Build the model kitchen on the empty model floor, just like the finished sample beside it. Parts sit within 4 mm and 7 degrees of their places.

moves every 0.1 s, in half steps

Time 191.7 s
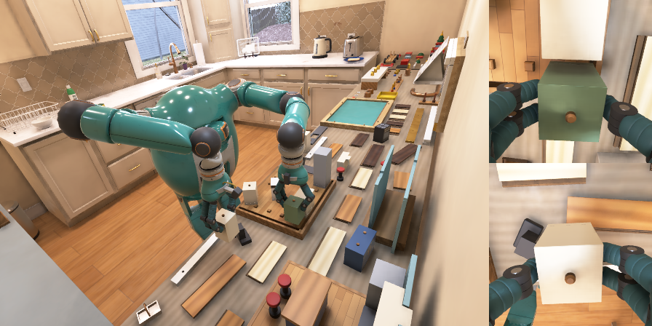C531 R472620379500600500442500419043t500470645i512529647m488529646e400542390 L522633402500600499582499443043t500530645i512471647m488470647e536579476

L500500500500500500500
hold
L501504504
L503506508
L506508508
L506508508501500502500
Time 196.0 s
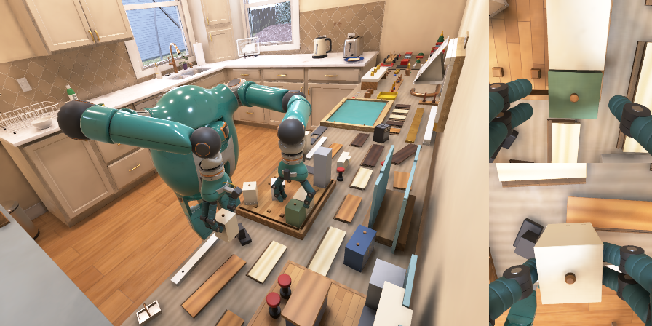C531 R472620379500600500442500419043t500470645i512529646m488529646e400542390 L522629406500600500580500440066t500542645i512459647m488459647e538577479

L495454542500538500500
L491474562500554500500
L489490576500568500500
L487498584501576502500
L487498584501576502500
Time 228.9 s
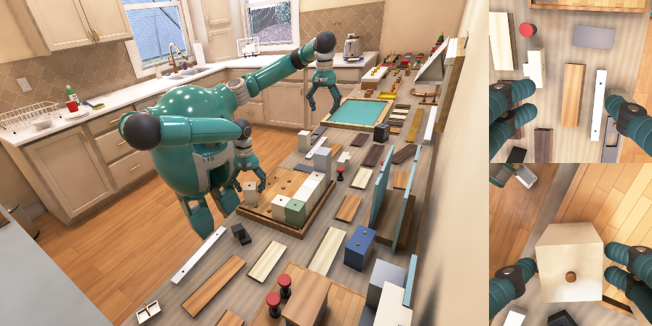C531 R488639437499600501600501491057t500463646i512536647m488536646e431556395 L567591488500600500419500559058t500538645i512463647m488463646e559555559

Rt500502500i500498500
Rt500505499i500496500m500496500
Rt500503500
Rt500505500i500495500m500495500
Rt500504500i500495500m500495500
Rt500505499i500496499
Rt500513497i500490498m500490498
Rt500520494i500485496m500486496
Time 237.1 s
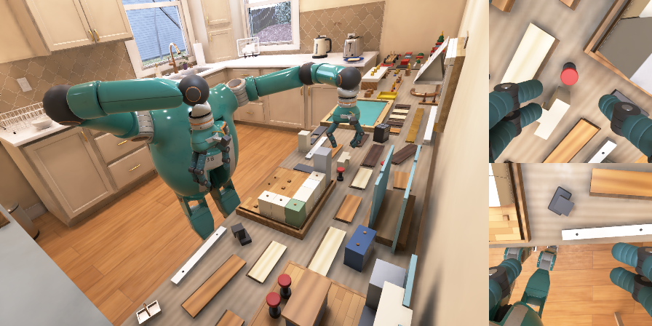C531 R466593396501600500443500418073t500450646i512540643m488539642e390533394 L578616459500600501400500509048t500533646i512469646m488468647e564566532

R400484435t500509495i500496493m500496493
R401496437t500509492i500497494m500497495 L499498498
R401502437t500509489i500499497m500499498
R406502441t500505492
R419500449t500503495
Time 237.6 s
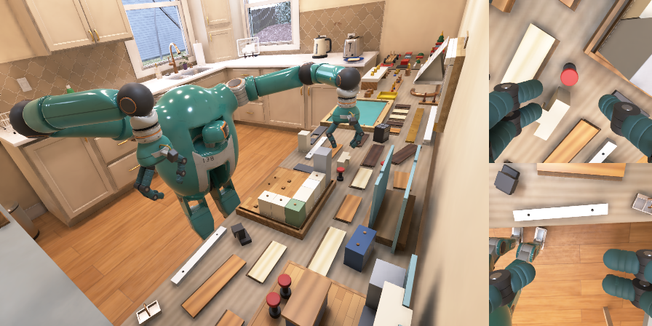C531 R438591379500600500442500418052t500464635i512532632m488532632e366540396 L578616459500600500400500509048t500533646i512469646m488468647e564566532

R440500461t500502496
R460500474t500502501i500499500m500499499
R480500485t500503501i500497499m500497498
Rt500501499i500501500m500501500
R499500498500500500500t500501497i500501500m500501500
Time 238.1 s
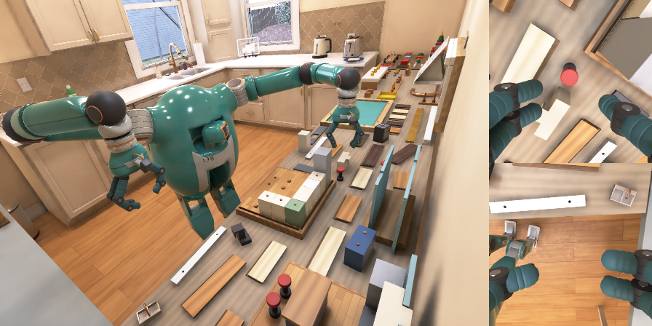C531 R429591373500600500442500418047t500467633i512531631m488531631e358543398 L578616459500600500400500509048t500533646i512469646m488468647e564566532

hold
hold
L501510512
L501524523498500501500
R501500502 L501546526
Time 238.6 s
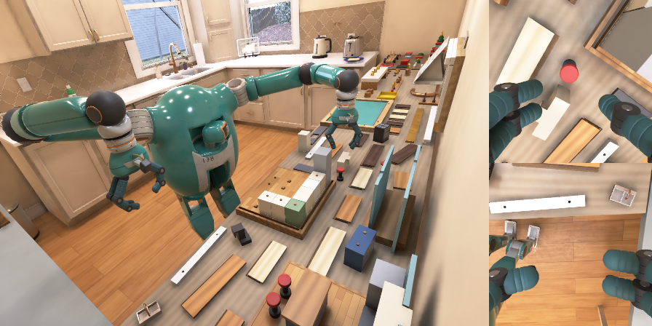C531 R429591373500600500442500418049t500467631i512532631m488532631e358543398 L578620462500600500400500509048t500533646i512469646m488468647e564567535

L500564522
L499580513
L501584504
L500582500
L500570500t500495500i500503501m500505500e502522496
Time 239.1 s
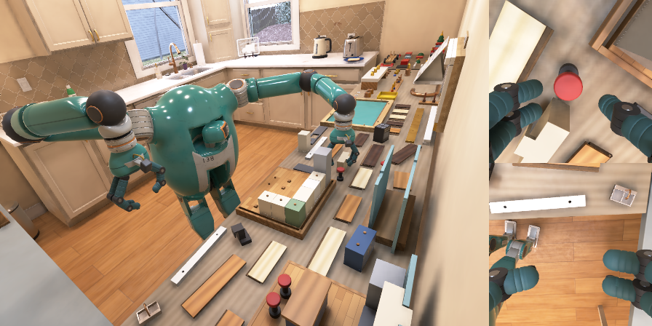C531 R429591373500600500442500418049t500467631i512532631m488532631e359543398 L578641464500600500400500509048t500533646i512469646m488468647e565575538

Re499496503 L500552500500500500500i500504501m500506500
L500532500t500495500
L500512500t500495500i500505500m500506500
L500504500t500497499i500503499m500503499
Lt500491498i500507498m500508498
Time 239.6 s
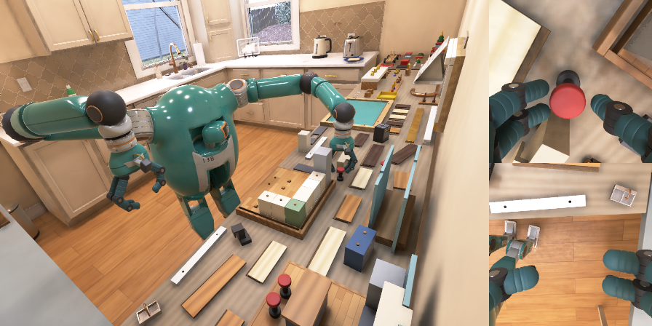C531 R429591373500600500442500418049t500467631i512532631m488532631e358543399 L578647464500600500400500509034t500526645i512474647m488475647e565578537

Lt500495500i500506500m500506500
Li500504500
Lt500497501i500503501m500504501
Lt500497499i500502499m500502499
Lt500490496i500507498m500507497
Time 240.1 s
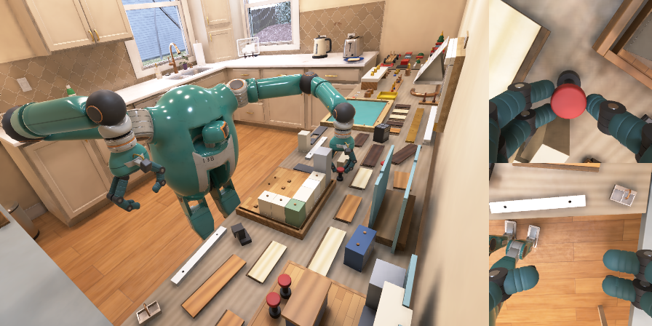C531 R429591373500600500442500418049t500467631i512532631m488532631e359543399 L578647464500600500400500509024t500521645i512479647m488481647e565578537

Lt500487494i500510496m500509496
Lt500488495m500508497
Lt500487496i500512497m500509498
Lt500487496i500512497m500510497
Lt500487495
Lt500487495i500512496
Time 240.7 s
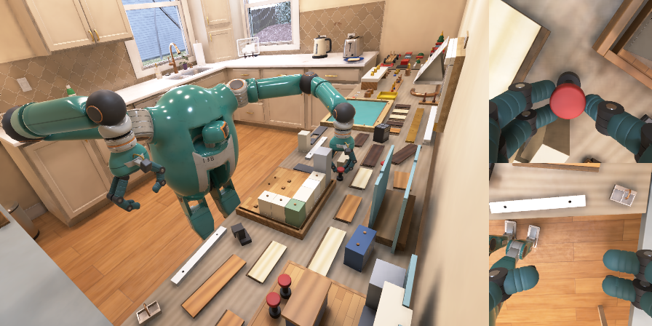C531 R429591373500600500442500418049t500467631i512532631m488532631e359543399 L578647464500600500400500509021t500519645i512479646m488483646e565578537

L500494500t500488496i500511497m500508498
L498480501t500489496
L489458505i500510497m500507498
L476436514t500490497
L450438527
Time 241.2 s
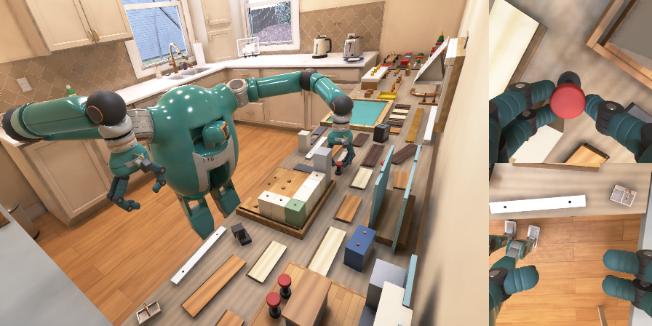C531 R429591373500600500442500418049t500467631i512532631m488532631e359543399 L576638466500600500400500509021t500519645i512479647m488482646e565574540

L424456538t500491497i500509497m500506498
L403476540501508502500t500490496
L388490535501520502500t500489496i500510497m500507498
L378500523501536502500t500488495i500511496m500508497
L376502507501552502500
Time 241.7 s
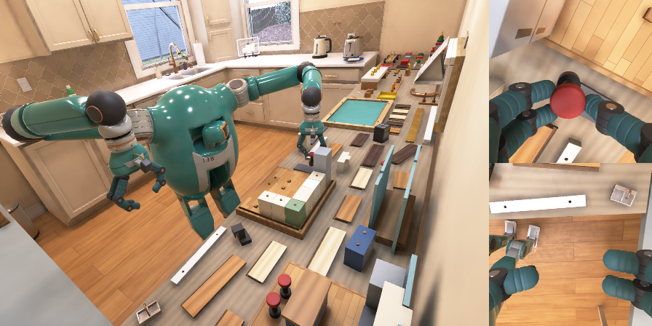C531 R429591373500600500442500418049t500467631i512532631m488532631e359543399 L549632475500600500403500524021t500519645i512479646m488482646e564569549

L378500485501562502500e505504443
L383500464501564502500e504508415
L391500444501560502500e500516391
L400500428500552500500e489520374
L414500421500536500500e478516377
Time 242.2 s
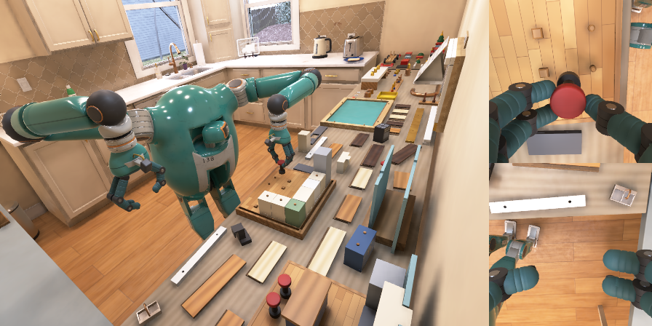C531 R429591373500600500442500418049t500467631i512532631m488532631e359543398 L518632465500600500431500572021t500519645i512480646m488483646e563572524

L430500419t500487495i500512496e471510391
L450502435
L471500457
L486500476498500501500
L494500492
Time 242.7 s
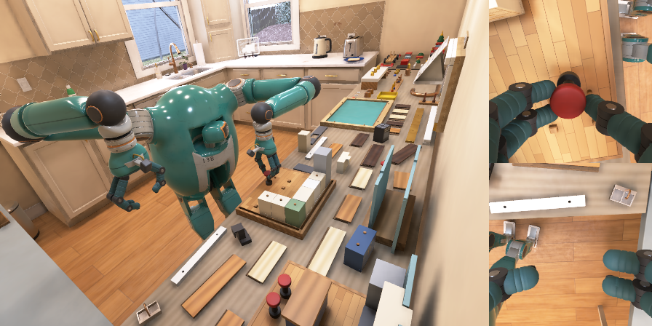C531 R429591373500600500442500418049t500467631i512532631m488532631e359543399 L506632450500600500436500577021t500519645i512480646m488483646e557574504

L499500498
hold
hold
B500498505
B499492518
B498484536
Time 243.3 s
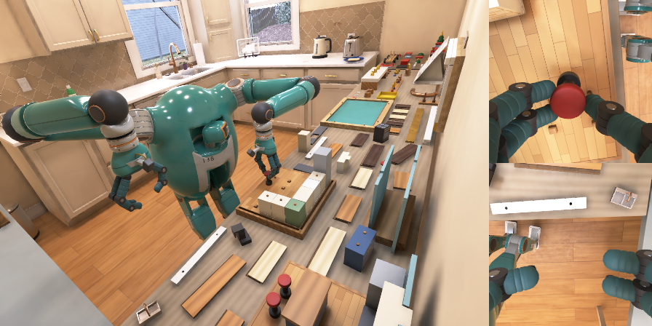C531 R431591372500600500444500417049t500467631i512532631m488532631e360543396 L506632451500600500434500575021t500519645i512480646m488483646e556574506

R496502498 B497478551
B497475559
B497475558
B497479549
B498486534
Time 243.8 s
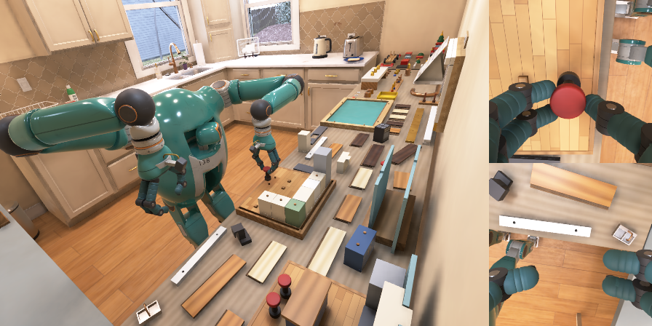C531 R447591367500600500462500407049t500467631i512532631m488532631e373543376 L505632458500600500420500560021t500519645i512480646m488483646e543574524

B499494516
hold
hold
hold
hold
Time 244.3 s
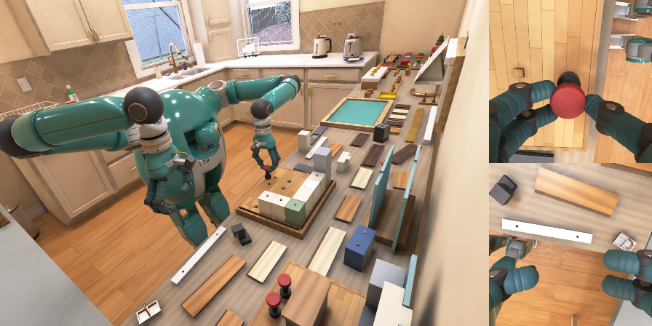C531 R450591367500600500465500406049t500467631i512532631m488532631e376543374 L506632460500600500419500558021t500519645i512480646m488483646e542574526

hold
hold
hold
L501504502
L501508502
